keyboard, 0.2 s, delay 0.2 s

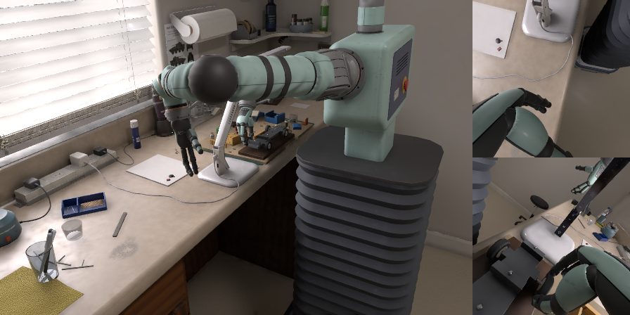R 20 567 1331, 14 98 -13, -55 -3 -84, 17, tips 14 19 105, 13 60 105, 6 37 53. L -115 441 908, 39 57 -72, 27 -82 -50, 81, tips 13 10 103, 18 -89 104, 3 -90 105. Base. Camera 612, -2 43 90, 100 4 0

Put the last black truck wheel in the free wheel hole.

R> d3 r1 s2 x15
